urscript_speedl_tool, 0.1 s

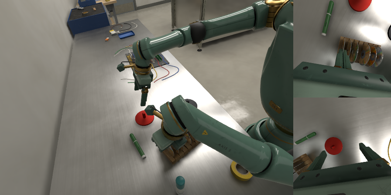R -98 456 506, -25 96 -8, -29 1 96, 104. L 2 481 272, -15 97 21, 83 1 56, 0. Camera 560, -10 68 73, 99 14 0

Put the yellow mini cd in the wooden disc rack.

speedl(in_tool([0.000, 0.000, 0.000, 0.00, 0.00, 0.00]), a=5) # right
rq_move(14) # right
speedl(in_tool([-0.002, 0.010, -0.001, 0.00, 0.00, 0.00]), a=5) # left
rq_move(219) # left
